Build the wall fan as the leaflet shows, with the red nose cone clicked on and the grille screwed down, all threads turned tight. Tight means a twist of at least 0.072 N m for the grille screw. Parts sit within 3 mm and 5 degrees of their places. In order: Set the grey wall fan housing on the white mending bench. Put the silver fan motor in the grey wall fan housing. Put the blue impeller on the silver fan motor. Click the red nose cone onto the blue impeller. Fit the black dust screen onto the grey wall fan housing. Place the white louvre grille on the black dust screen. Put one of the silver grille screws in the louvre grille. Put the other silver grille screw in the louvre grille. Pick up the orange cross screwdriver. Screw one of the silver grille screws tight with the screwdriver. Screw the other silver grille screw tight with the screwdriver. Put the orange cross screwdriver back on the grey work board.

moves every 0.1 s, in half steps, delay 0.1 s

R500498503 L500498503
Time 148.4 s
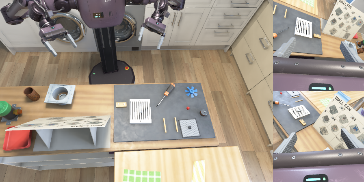C561 R422661395559550437445468423110e327668467 L525669417472550418409458506110e579675525

R500496503 L500496503
R500486503e500486500 L500486503e500486500
R499474501e500474500 L500474503e500474500
R497464503e500464500 L500464503e500464500
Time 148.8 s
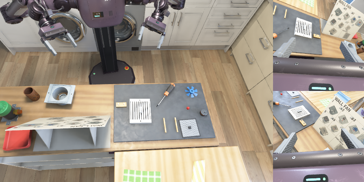C561 R422659394559550437445468423110e327666467 L525667417472550418409458506110e579673525

R499456504e500456500 L500456503e503452500
R500448503e499448499 L500448503e504444501
R500454503e499452499 L497454503e503452500
R500458503e500458500 L499458501e500458500
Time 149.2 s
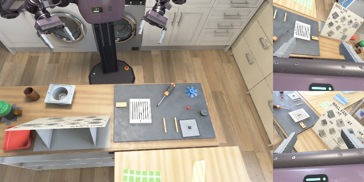C561 R422649395559550437445468423110e327657466 L525657417472550418409459506110e580664525

R499456501e500456500 L500456503e500456500
R499456501e500456500 L500456503e500456500
R500458503e500458500 L500458503e500456500
R500458503e500458500 L500458503e500458500
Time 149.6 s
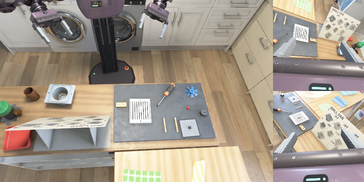C561 R422640394559550437445468423110e327647466 L525648417472550418409458506110e580654525

R500456503e500454500 L500456503e501454501
R500456503e500456500 L499456504e501454501
R499456504e500456500 L499456504e500456500
R497458503e499458501 L500458503e500458500
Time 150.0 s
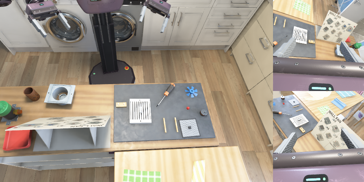C561 R422629395559550437445468423110e327636466 L525637417472550418409458506110e580642525

R499462501e499460501 L500462503e500460500
R500462503e500462500 L500462503e500462500
R500462503e500462500 L500462503e500462500
R500468503e501466501 L500468503e499468501
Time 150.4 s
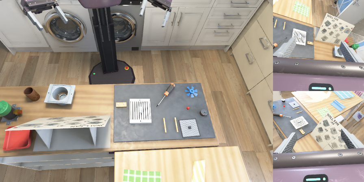C561 R422620394559550437445468423110e327627466 L526629417472550418409458505110e580634525

R500480503e500478503 L499480504e497480500
R499490504
L499498501
hold
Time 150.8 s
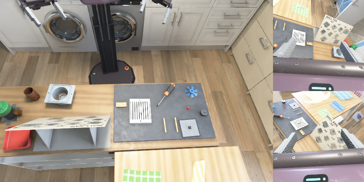C561 R422618395559550437445468423110e327625467 L525626417472550418409458506110e579632525

hold
R500498503
B500501499
B504505492
B510514478
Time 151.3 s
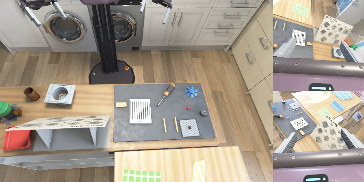C561 R421618395559550436444468423110e327624467 L525626417472550418409459506110e580631524

B517524462
B524533449
B529539440
B532543434
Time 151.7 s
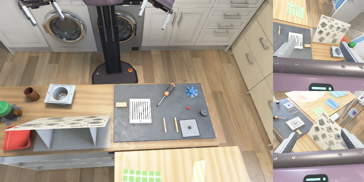C561 R419618394550550429435468431110e336623479 L524626403462550422411459517110e595632498

B533544431
B532542433
B529538438
B525533447
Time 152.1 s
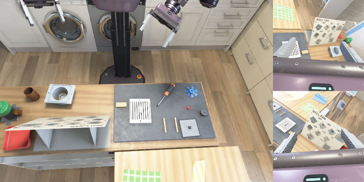C561 R417618391534550421422468446110e352624493 L522626378446550432416458535110e609631458

B519525460
B511516475
B504506490
hold
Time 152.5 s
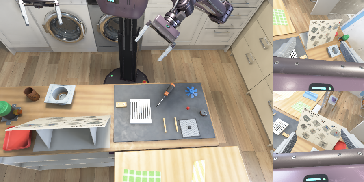C561 R415618390526550417417468455110e360625498 L518627366439550439421458544110e613631441

hold
hold
hold
hold
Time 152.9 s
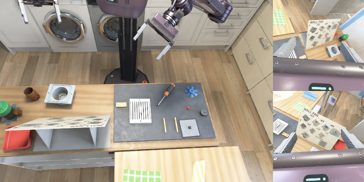C561 R413618392526550417417468455110e359625498 L516626368439550438420459544110e612632441

hold
hold
hold
hold
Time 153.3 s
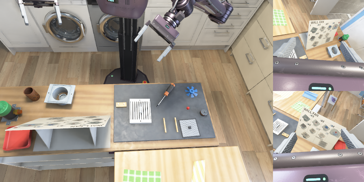C561 R414618391526550417417468455110e359624497 L517626367439550438421458544110e612631441

R499520501503504500460
R498540496506506500460
R498544496504508498460
R497542497504508498500e504524493
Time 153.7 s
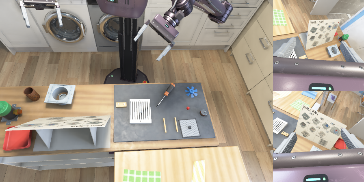C561 R414622391524552418416469456110e360625498 L517626367439550438421458544110e612631441

R496540499506508497461e506548470
R497540500507508498500e510568452
R500556497507508498500e524580448
R501580493510512498500e524562481
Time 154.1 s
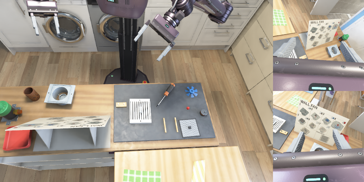C561 R413633390519555419412473461061e363641489 L517626367439550438420458544110e612631441

R498596493511516497500e512514522
R497600494513518495500e497484541
R496600496513518495500e499494527
R493598493511518494500e509516514
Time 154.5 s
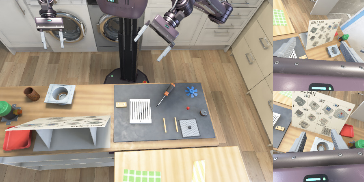C561 R413655387512562422407478469061e365643495 L517626367439550438421458544110e612632441

R494600492511518494500e516532509
R495600490511516494500
R497600492511516491500
R497600494511518491500
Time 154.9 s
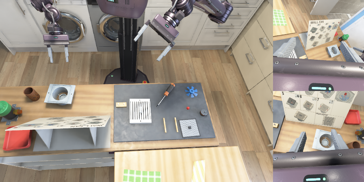C561 R412674385506568427404484478061e368649496 L517626367439550438420458544110e612631441

R497598494510518493500
R497598494508516491500e533542509
R496594493508516491500e533540506
R497594492508516491500e531536499
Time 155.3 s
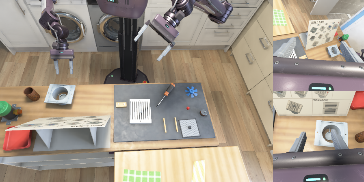C561 R411700383501574433401493492061e376660499 L517626367439550438421458544110e612631441

R497584492507514493500e527530495
R497570494504512493500
R499552499503508494500
R499536501503504497500
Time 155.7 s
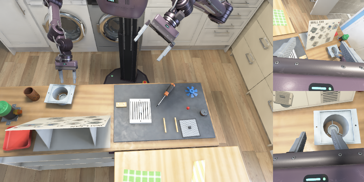C561 R411718381498578437400499501061e380665498 L517626367439550438421458544110e612631441

R499520501
hold
hold
hold
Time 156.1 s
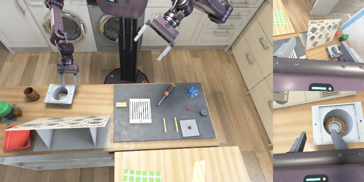C561 R410722381498578438400500502061e381666498 L517626367439550438421458544110e612631441

hold
hold
R500498503
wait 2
R500510489499502499500
R499522477
R501528470
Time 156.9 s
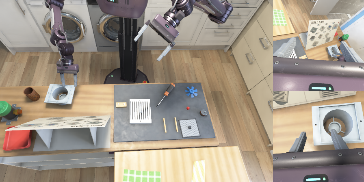C561 R410723379498578437400500503061e382667496 L517626367439550438421458544110e612631441

R499530469
R498530473
R499528480
R500522483
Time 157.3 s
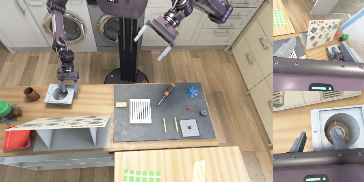C561 R410730372498578437400500503061e385670490 L517626367439550438420458544110e612631441

R500516486
hold
hold
hold
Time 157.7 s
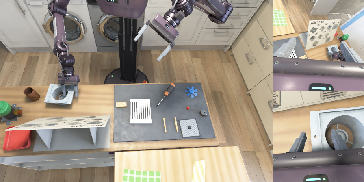C561 R410733369498578437400500503061e386671488 L517626367439550438421458544110e612632441

hold
R499500501500500500460
R499500501500500500460
R500498503500500500460
R500498503
hold
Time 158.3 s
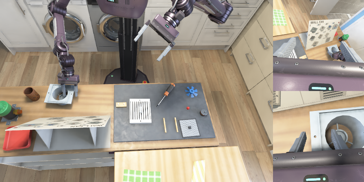C561 R410733370498578437400500503061e386671488 L517626367439550438421458544110e612632441

R499500501500500500460
R499498501500500500462
hold
R500488503e504504501
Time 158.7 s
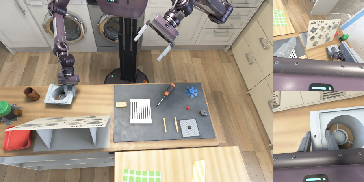C561 R410733370498578437400500503034e386671488 L517626367439550438421458544110e612632441

R503468503500498500500e501502501
R516452507500488500500
R534442513499474501500
R551448518499460501500
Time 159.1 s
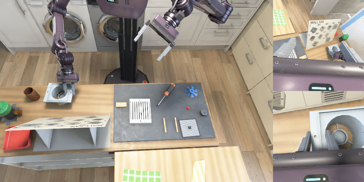C561 R413726370502578437400500497034e384670489 L517626367439550438421458544110e612632441

R566464524500448500500
R573480528500442500500
R574488529500442500500e494496478
R573492531500442500500e499500472
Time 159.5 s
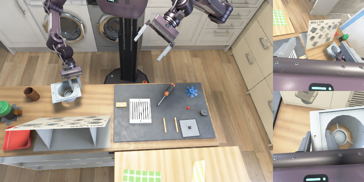C561 R425719375523578441407500464034e381667487 L517626367439550438421458544110e612632441

R574494532500440500500
R573496533500440500500
R572498532500442500500
R569502532500444500500
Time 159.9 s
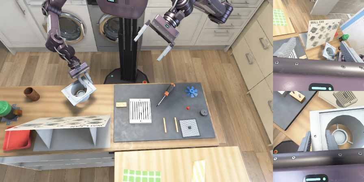C561 R443718382548578460436500423034e381667477 L517626367439550438421458544110e612631441

R569504532500444500500
R560510529500450500500
R550518525500458500500
R536524520500468500500e509494462
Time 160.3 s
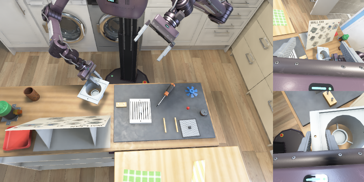C561 R458721388560578483472500404034e385668466 L517626367439550438420458544110e612631441

R519526512499482499500
R503520506
R500508506
R499500504499500501500
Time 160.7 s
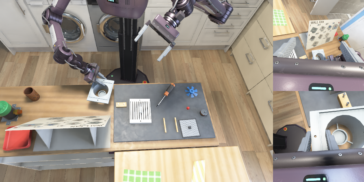C561 R462726390562578490483501401034e386668464 L517626367439550438421458544110e612632441

hold
hold
R499510501
R497522500500502500500
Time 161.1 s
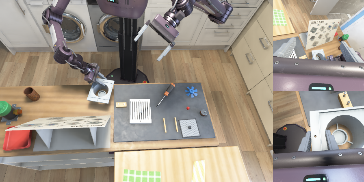C561 R462726390562578490483500401034e386668464 L517626367439550438421458544110e612632441

R497526503
R499522504499500501500
R499516501
R499510501
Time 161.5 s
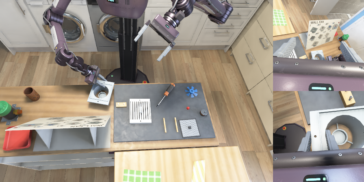C561 R461731391561578490483500401034e387669464 L517626367439550438421458544110e612632441

R499506501
hold
hold
hold
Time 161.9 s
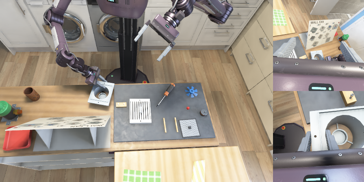C561 R461733390561578490483500401034e387669464 L517626367439550438421458544110e612632441

R500498503500500500519 L500498503500500500460
L500498503500500500460
L499498504500500500460
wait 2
L500500503500500500460
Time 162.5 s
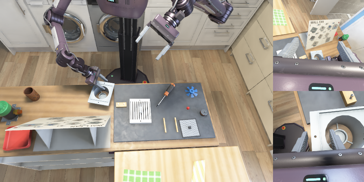C561 R462733390561578490483500401053e387669464 L517626367439550438421458544081e612631441

hold
hold
L499498504
hold
R497488503 L508504500500498497500
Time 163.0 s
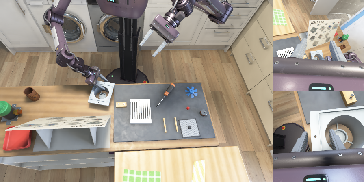C561 R462733390561578490483500401053e387669464 L517626367439550438421458544056e612632441

R497466503 L524518492500492494500
R497440500 L543534483503486491500
R497416500500502500500e474470484 L562548476503482489500
R490402496500508500500e467464485 L574558468502478486500e501518528
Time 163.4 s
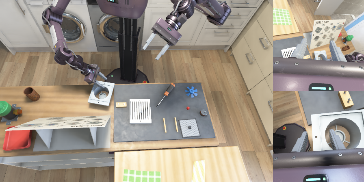C561 R461723390561578489482500402053e383665463 L524632364447554435416462538056e611638443

R480398492500514500500e463458490 L580562465507476484500e511494535
R464402485501524499500e459452500 L581562467507476484500e511490529
R448412476500534497500e461458512 L580560468505476483500e505498521
R433426469499544499500 L580562468505476483500e502502516
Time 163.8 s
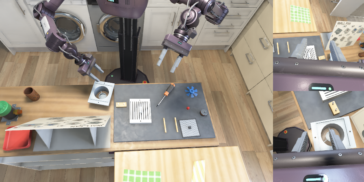C561 R457704388559579482471500404053e376657462 L540644356463561430408469523056e612638449

R420442463499552499500 L581562467507474484500
R413458459500558497500 L583562471508474486500
R408472457499560499500 L583564474511476486500
R407478459499560499500 L581568478514476488500
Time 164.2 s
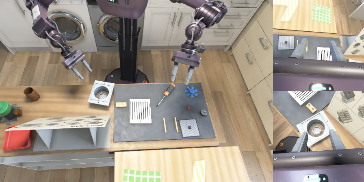C561 R440691379549578461437501422053e369650470 L558658349483568428402480504056e612639452

R407482462500560500500 L580568485515476490500
R407486462499562501500 L578572494517476491500
R406486460497562500500 L576574501520478494500
R407492464497558500500 L575576508523478499500
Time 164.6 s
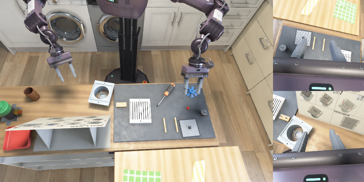C561 R419687370526577442409500459053e366647475 L576674345501577436402489484056e613637452

R410496467499556501500 L573576514524478501500
R420506471499552501500 L568576515524480501500
R431518476499544501500 L567576514526480502500
R450526486500532500500 L566574515524480504500
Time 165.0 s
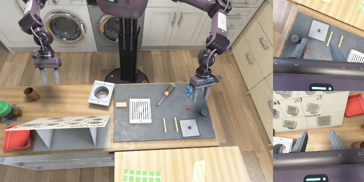C561 R398687361497577436400500506053e367648472 L594694347511588455407494465056e614630447

R473528494500516500500 L566570515521482504500
R489522500499506501500 L558572517518484504500
R497510503 L551570516518484504500
L543568513516486504500
